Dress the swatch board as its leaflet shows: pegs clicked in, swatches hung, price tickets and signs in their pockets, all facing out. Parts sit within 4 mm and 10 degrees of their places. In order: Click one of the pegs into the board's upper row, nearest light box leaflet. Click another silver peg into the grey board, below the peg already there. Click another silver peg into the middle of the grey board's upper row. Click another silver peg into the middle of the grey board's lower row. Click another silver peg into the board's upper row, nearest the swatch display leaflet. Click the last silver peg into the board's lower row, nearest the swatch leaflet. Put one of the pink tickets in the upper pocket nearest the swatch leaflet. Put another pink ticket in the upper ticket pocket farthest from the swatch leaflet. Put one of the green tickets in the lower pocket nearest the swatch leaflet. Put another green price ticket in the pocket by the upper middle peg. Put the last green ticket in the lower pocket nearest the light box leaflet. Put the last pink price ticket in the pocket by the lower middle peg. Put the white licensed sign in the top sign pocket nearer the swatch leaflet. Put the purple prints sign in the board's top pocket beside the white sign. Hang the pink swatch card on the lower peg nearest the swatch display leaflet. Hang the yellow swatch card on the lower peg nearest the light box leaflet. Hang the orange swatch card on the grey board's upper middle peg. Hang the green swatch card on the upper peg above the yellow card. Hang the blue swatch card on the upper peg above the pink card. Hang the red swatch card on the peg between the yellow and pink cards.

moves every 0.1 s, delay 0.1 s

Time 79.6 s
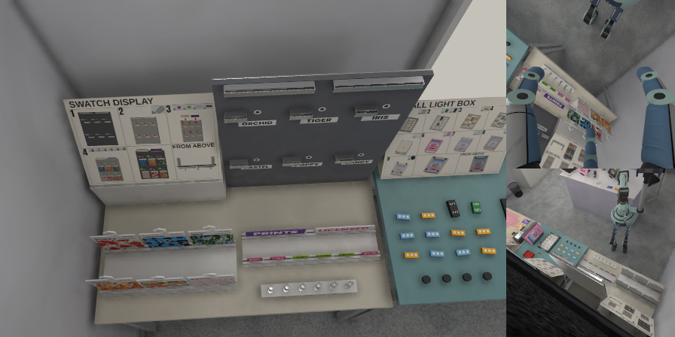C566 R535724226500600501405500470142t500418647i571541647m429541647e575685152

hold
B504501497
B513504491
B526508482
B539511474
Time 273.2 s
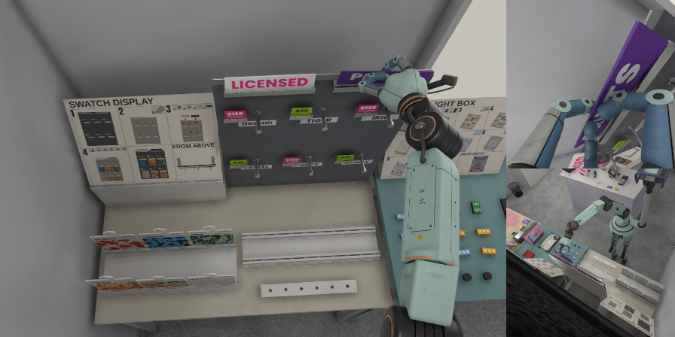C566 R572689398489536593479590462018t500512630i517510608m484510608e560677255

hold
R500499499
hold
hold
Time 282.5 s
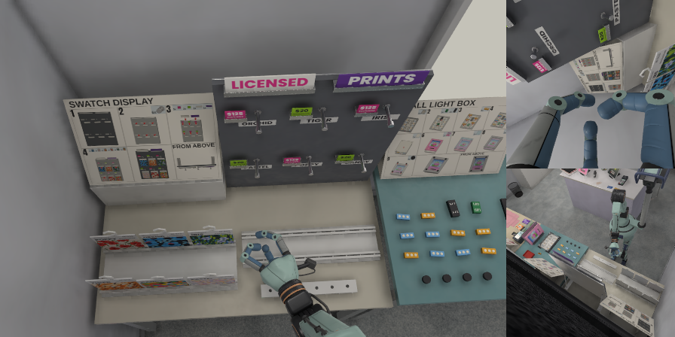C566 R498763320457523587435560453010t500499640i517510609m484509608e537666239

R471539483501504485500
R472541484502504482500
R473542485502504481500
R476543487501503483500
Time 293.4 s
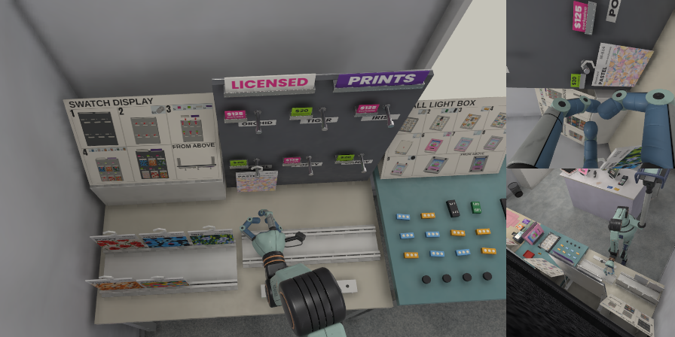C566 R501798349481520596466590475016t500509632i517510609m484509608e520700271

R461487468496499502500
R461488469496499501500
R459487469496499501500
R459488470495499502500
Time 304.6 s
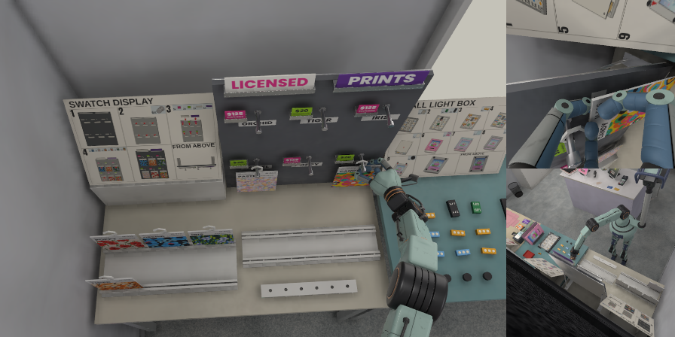C566 R594811398476538589460580455018t500512632i517510608m484511608e583729282

hold
Rt500494505
Rt500496503
Rt500497501
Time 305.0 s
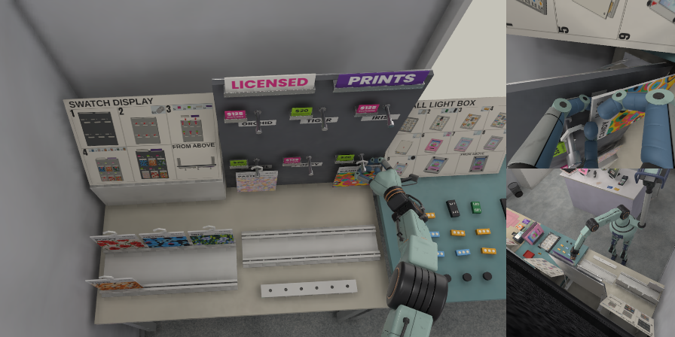C566 R594811398476538589460580455014t500506637i517509608m484510608e583729282

Rt500497501
hold
Rt500500499
Rt500499500
hold
Rt500501499
hold
R500499500500500499500t500505495
R503496499503501494500t500505495
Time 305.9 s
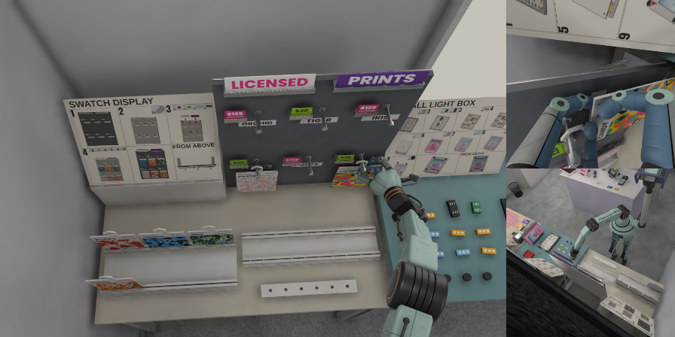C566 R594811398477538589461580455013t500505637i517509608m484510608e583729282

R506493499506501489500
R507490499508501486500
R508489498509502485500
R508490497508502487500
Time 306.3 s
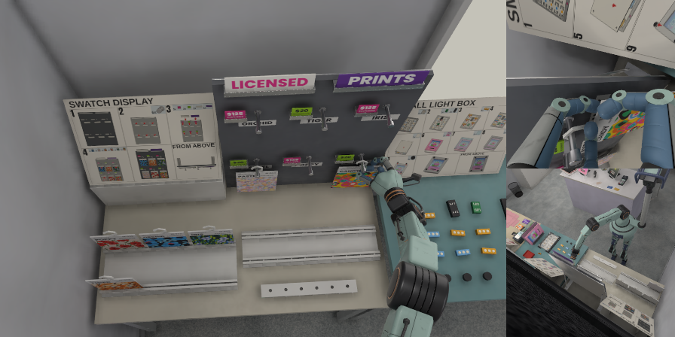C566 R597807397484533593474590464016t500509632i517509608m484510608e582726282

R507492496506501489500t500500501
R504495492504501494500
R501498487
R501499481500500500500
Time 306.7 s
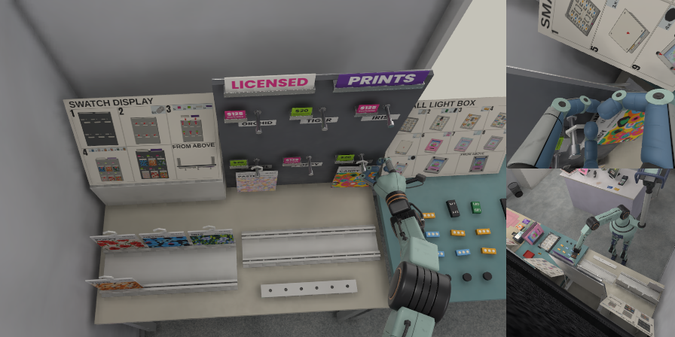C566 R599804394490527596486595471016t500509633i517509608m484510608e582722281

R501499474499500500500
R497499465496500502500
R490497460493500504500
R479496459490500505500
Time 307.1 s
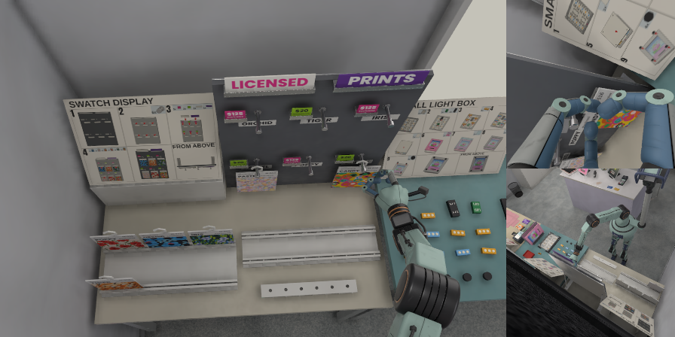C566 R599804381490531595484593468016t500509633i517509608m484510608e582712276

R467494460487499507500
R458493465485497508500
R455493470485497508500
R454493474484497507500
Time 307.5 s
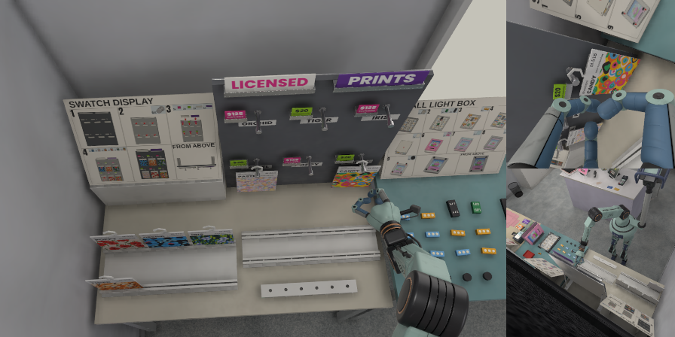C566 R584802365485547587476584451016t500509633i517509608m484510608e574696270

R452492476483497506500
R451492478484498505500
R449492479485498503500
R449493480486498501500
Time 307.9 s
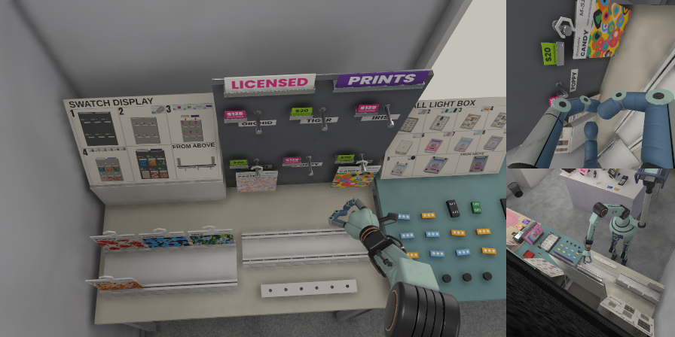C566 R563799354478563574471568433016t500509633i517509608m484510608e562684263

R449493481487498500500
R448493481488498499500
R449493482490498498500
R449493483492498497500
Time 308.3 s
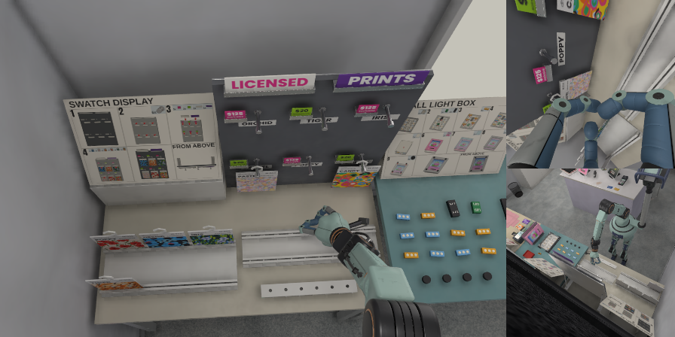C566 R540796345477576561473555421016t500509633i517509608m484510608e550677256

R448494483493498496500
R448494483494499496500
R449494483496499496500
R448495483498499495500
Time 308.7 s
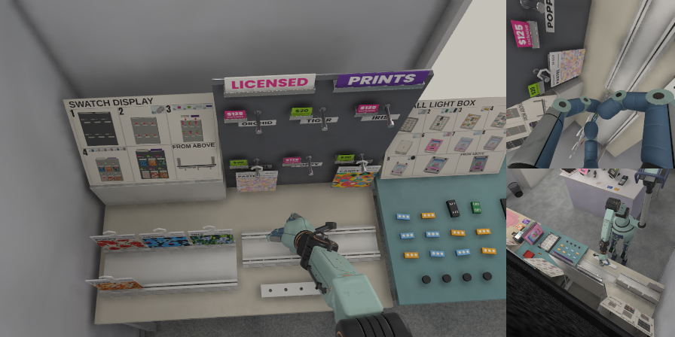C566 R517793338481582553477549416016t500509633i517509608m484510608e539673251

R449496483499499495500
R449496483501499495500
R449496484503500495500
R449496484504500496500
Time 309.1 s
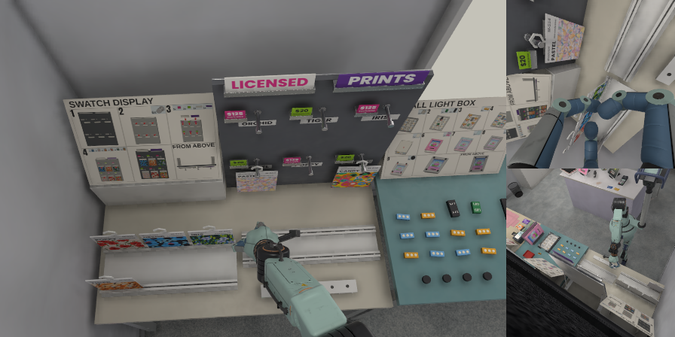C566 R494791331487584553482551416016t500509633i517509608m484510608e527673246

R449496485505500497500
R449496485507500498500
R447497484508500499500
R447498484509501500500
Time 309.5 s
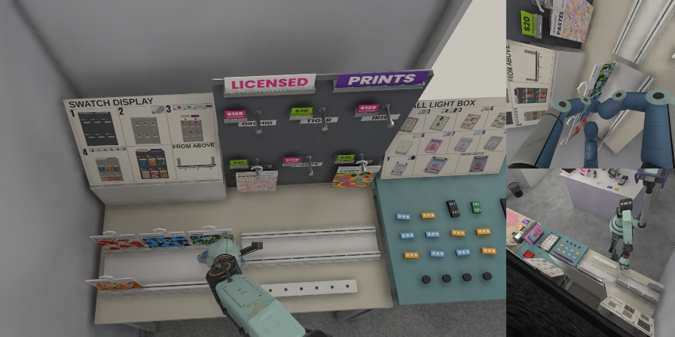C566 R471789324491579561484559421016t500509633i517509608m484510608e515675243

R448498485511501501500
R448499485512500503500
R447500485512501505500
R449501485512501506500
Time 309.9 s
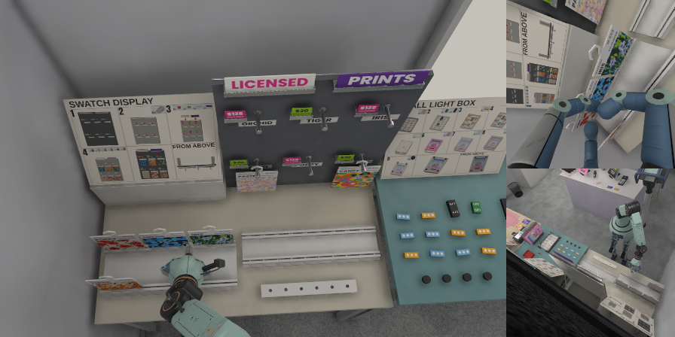C566 R448788317490568573481571432016t500509633i517509608m484510608e500682239

R449503485512500507500
R449505485512500508500
R449509485512500509500
R451514485510499509500
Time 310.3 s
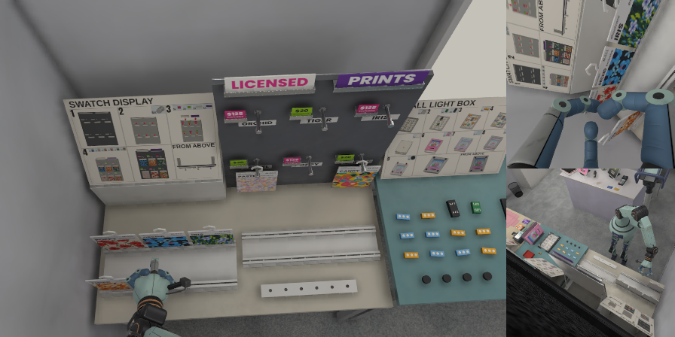C566 R425789311485552584472579445016t500509633i517509608m484510608e485693235

R454519486508498508500
R464525490505498505500
R477530493502498502500
R489526497
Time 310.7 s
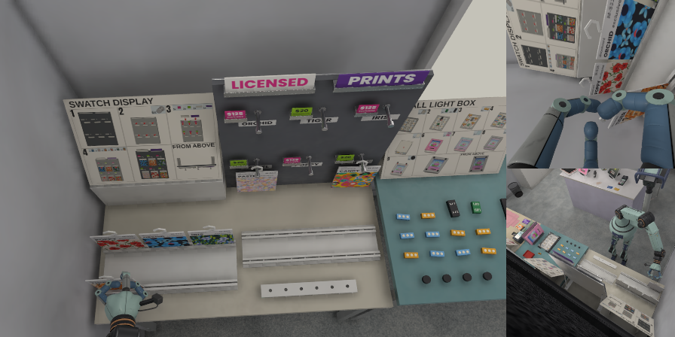C566 R407798306479542588465581453016t500509633i517509608m484510608e473708233

R497519499
R500511500
hold
hold
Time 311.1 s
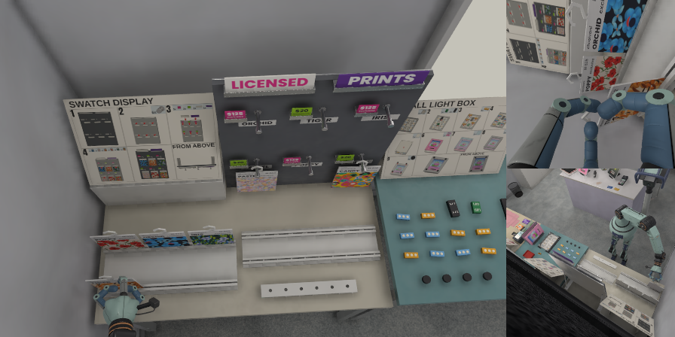C566 R405805305478542588466581453016t500509633i517509608m484510608e472712233

hold
Rt500489508
hold
hold
hold
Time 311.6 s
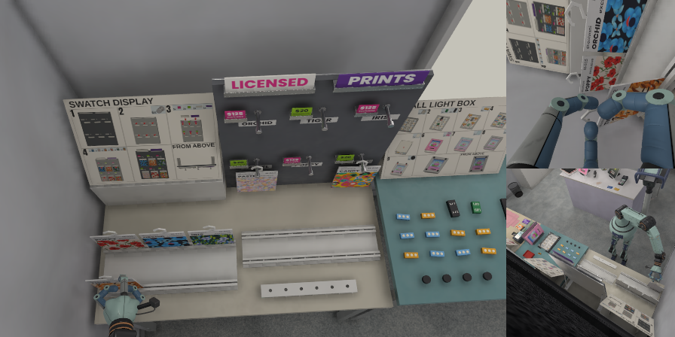C566 R405805305478542588466581453010t500500640i517509608m484510608e472712233

hold
hold
Rt500500499
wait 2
R498504505
R496509511
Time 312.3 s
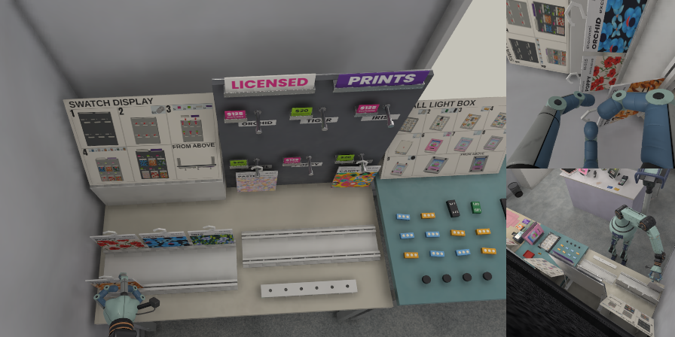C566 R405806306478542588466581453011t500498640i517509608m484510608e471713234

R495517512501500500500
R495522510
R496521507
R498515504
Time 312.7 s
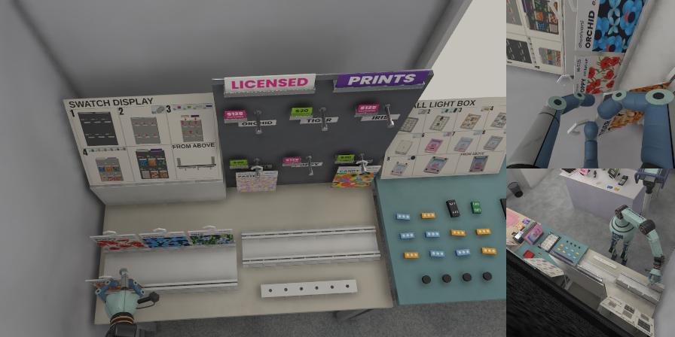C566 R403814311478541588466581453011t500498640i517509608m484510608e469722237

R499507502
hold
hold
R500500500500501500500t500510493
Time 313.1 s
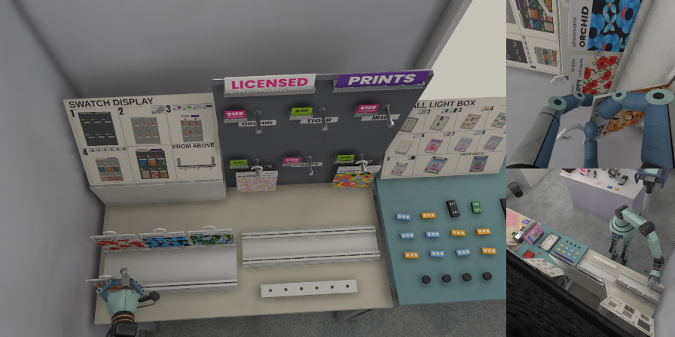C566 R402816311478541588466581453011t500498640i517509608m484510608e469723237

Rt500517488
Rt500516488
Rt500511491
Rt500508491
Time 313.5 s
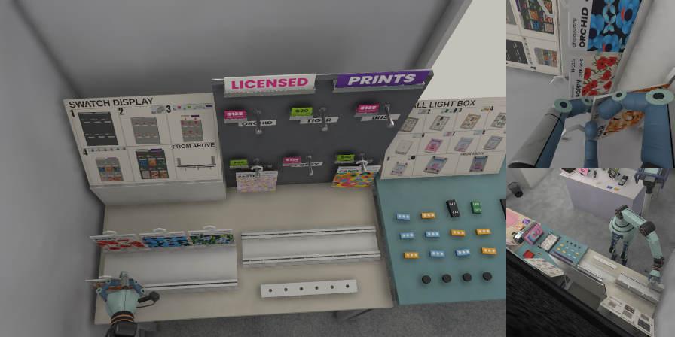C566 R402816311479541589465581454018t500512631i517510608m484511608e469724237

R500501500t500510490
Rt500511489
Rt500513487
Rt500513486
Rt500513486
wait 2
R500494500
R499486500
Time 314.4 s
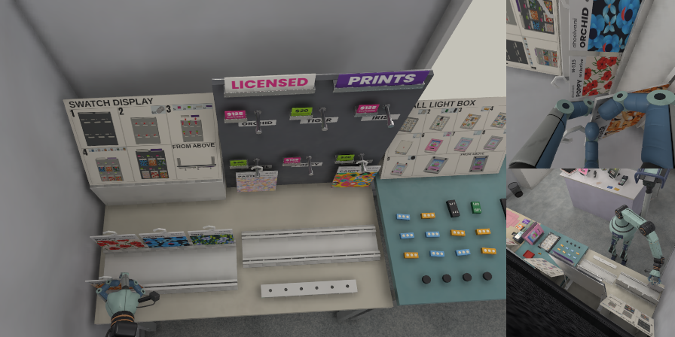C566 R402815311479541588465581453021t500515631i517511608m484512607e469723237

R499478501
R501473501
R506466502
R512460504
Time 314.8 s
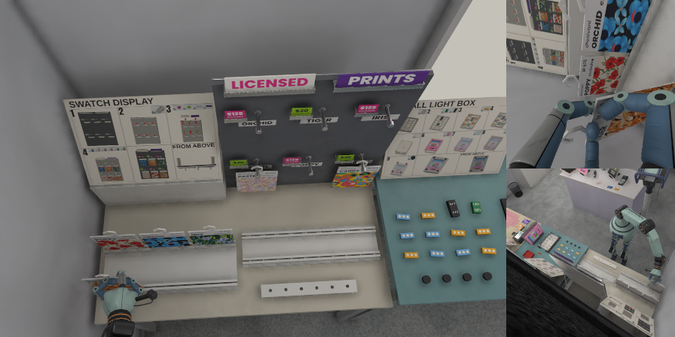C566 R403805311479541589465582454021t500515631i517511608m484512607e472713236

R523459508497501499500
R533461511495501497500
R541465513493500496500
R544469513491500495500
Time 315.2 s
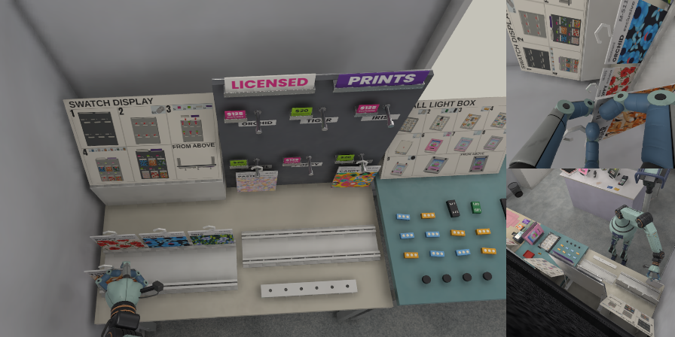C566 R414788315480546587467580450021t500515631i517511608m484512607e485694237

R547472514490500495500
R548474515490499495500
R549476515491499496500
R548479514492500498500
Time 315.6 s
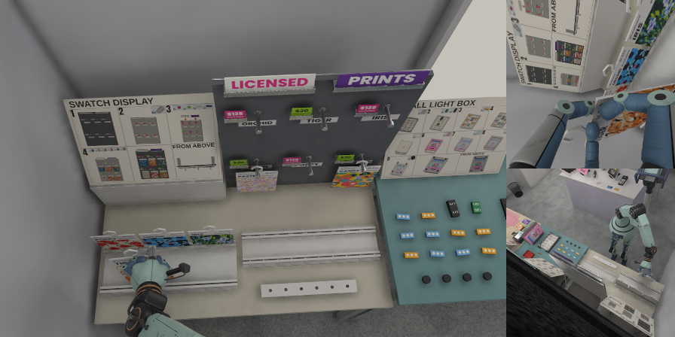C566 R435776321482559579474575439021t500515631i517511608m484512607e503679238

R549480515493500499500
R549481515493500500500
R550482515494500501500
R550483515495500501500
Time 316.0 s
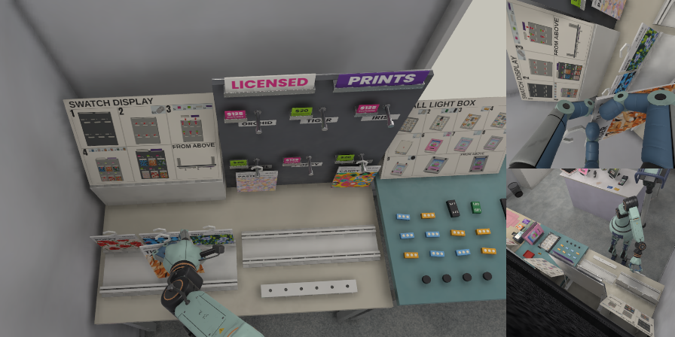C566 R457767327482567572475568431021t500515631i517511608m484512607e519670236

R550483516496500502500
R550483516498500502500
R550484516499501502500
R550485516500501503500
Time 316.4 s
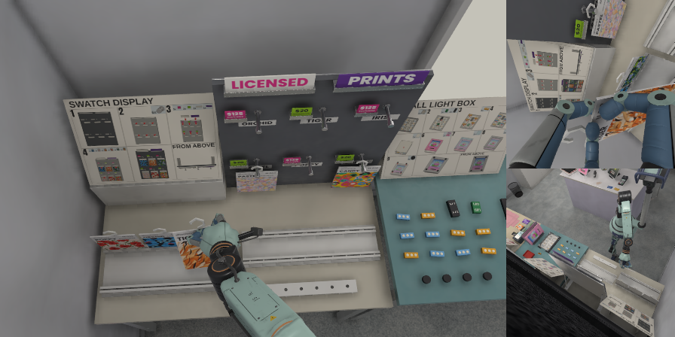C566 R479760334480569569473564428021t500515631i517511608m484512607e532664233

R549486516501501503500
R550486517502501503500
R550486517503502503500
R549486518504502503500
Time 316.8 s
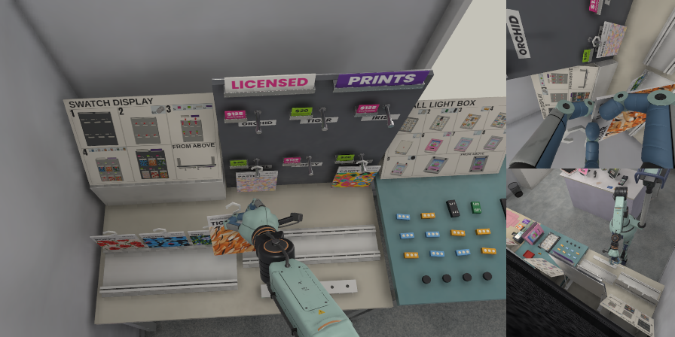C566 R501754341477566571469564430021t500515631i517511608m484512607e541662230

R550485520505501502500
R548487520507501502500
R547487522508502501500
R547486524509502501500
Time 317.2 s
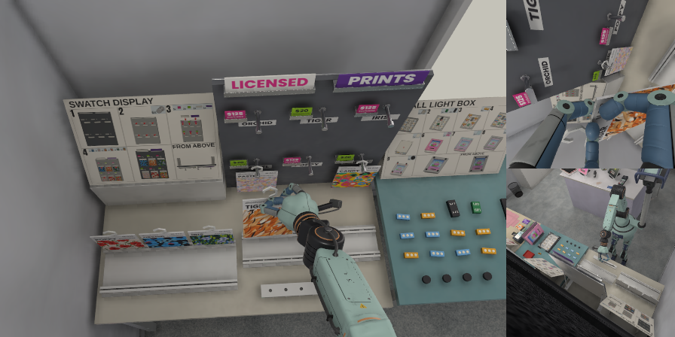C566 R523747350476559577466569436021t500515631i517511608m484512607e547662231

R545487526509501500500
R544487529510501500500
R542488534510502499500
R537490537509502499500
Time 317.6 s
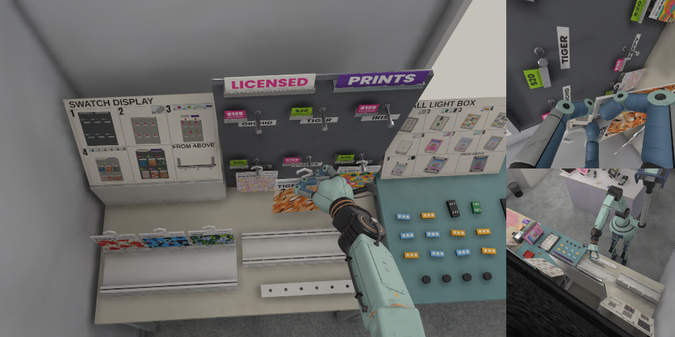C566 R543741362477548585465577447021t500515631i517511608m484512607e552665238

R525493539508501499500
R513496537506501499500
R505498530504501499500
R500499520
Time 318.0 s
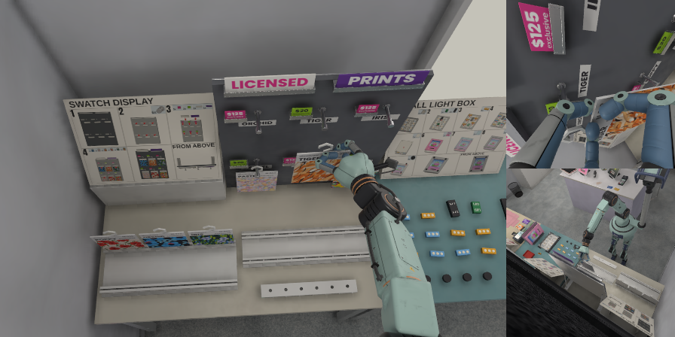C566 R553739379479540589466582455021t500515631i517511608m484512607e555671249

R498499510
hold
hold
R500501500500500501500
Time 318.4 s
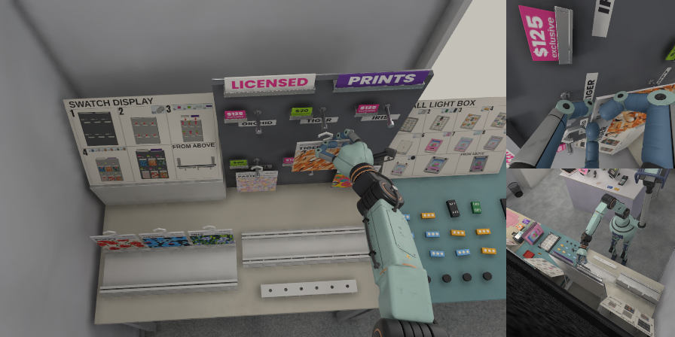C566 R553738382479539590466583456021t500515631i517511608m484512607e555673250

hold
hold
hold
R501500506t500499500
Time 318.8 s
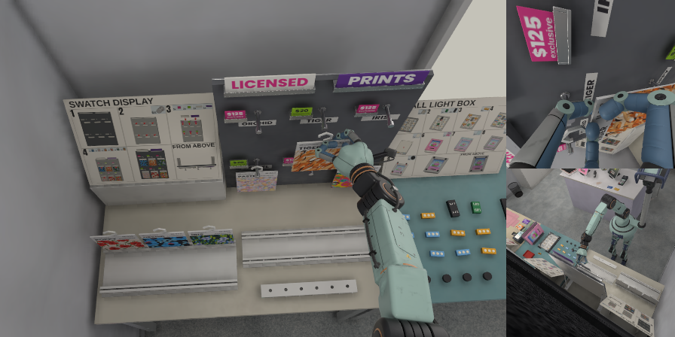C566 R553739382479539590465583456021t500515631i517511608m484512607e555673251

R501501513t500497501i500499500m500499500
R501501518501500500500t500497501
R500500520t500498501
R499500519t500499500
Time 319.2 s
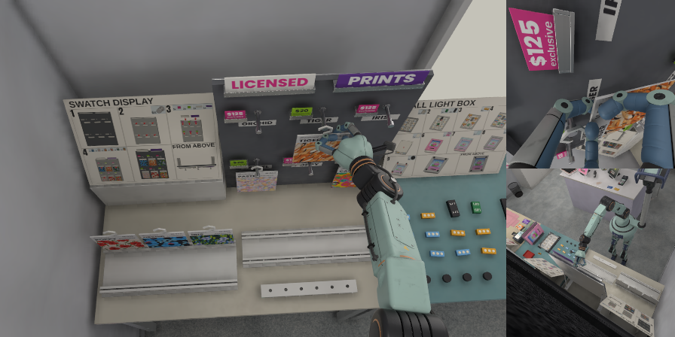C566 R553739390479538590465583457018t500511632i517510608m484511607e556677256

R499500517t500501499
R499501513t500502498
R499502508t500503497m500499500
R500503504t500504497
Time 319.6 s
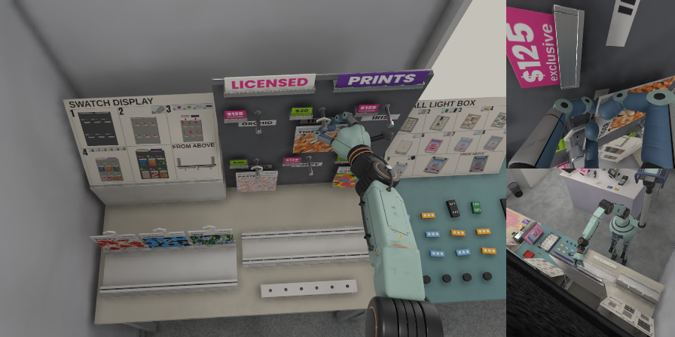C566 R553739395479538590465583457018t500512632i517510608m484511607e556680260

R500504502t500505496i500499500
Rt500506496
hold
hold
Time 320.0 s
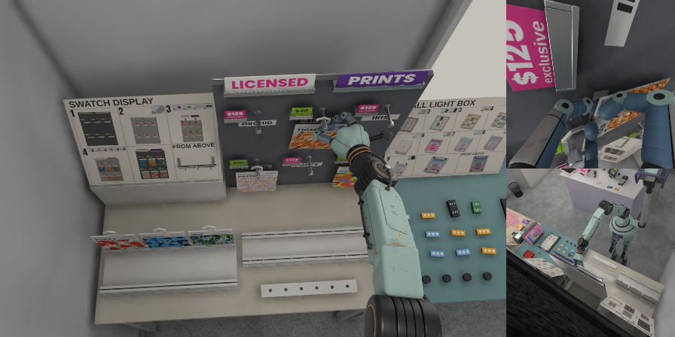C566 R553740396479538590465583457019t500513632i517510608m484511607e556681261

Rt500493506
hold
Rt500493506
Rt500493505m500499500
hold
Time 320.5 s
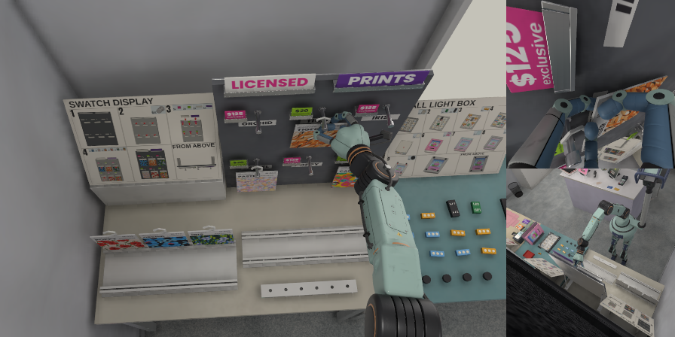C566 R553740396479538590465583457015t500507638i517510608m484511607e556681261

Rt500496502
Rt500497501
Rt500497501
Rt500497501
